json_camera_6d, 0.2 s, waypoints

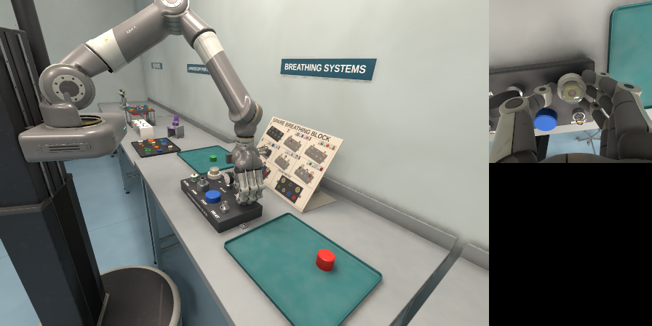R -1 106 792, -1 94 35, 43 32 -84, 50, tips 0 -35 175, 30 28 177, 0 38 179, -30 28 177. Base. Camera 487, 4 -92 -39
{"arm": {"position": [-0.001, 0.106, 0.792], "rotation": [0.900, -0.138, 0.413, 0.435, 0.318, -0.843], "gripper": 0.050, "thumb": [0.000, -0.035, 0.175], "index": [0.030, 0.028, 0.177], "middle": [0.000, 0.038, 0.179], "ring": [-0.030, 0.028, 0.177]}, "base": [0.000, 0.000, 0.000]}

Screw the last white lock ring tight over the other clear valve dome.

{"arm": {"position": [0.000, 0.107, 0.793], "rotation": [0.998, 0.050, -0.022, -0.038, 0.339, -0.940], "gripper": 0.036, "thumb": [0.000, -0.028, 0.174], "index": [0.030, 0.028, 0.177], "middle": [0.000, 0.027, 0.176], "ring": [-0.030, 0.028, 0.176]}, "base": [0.000, 0.000, 0.000]}
